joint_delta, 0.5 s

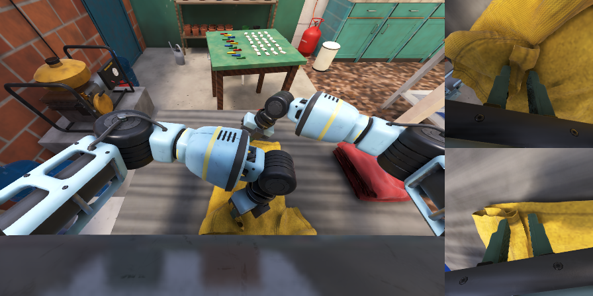R joints 101 31 -85 83 89 -63 56, 577 -85 28, 6 42 -91, -12 -90 -42, 26. L joints 106 -5 -99 99 90 -99 135, 299 -48 32, -16 30 -94, 45 -83 -34, 24. Torso joints 390. Base. Head 0 54. Camera 194 0 503, 59 0 -81, 0 -100 0

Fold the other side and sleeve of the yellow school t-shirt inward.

R506529510523509486494528 L509476515461512487484530 E500499
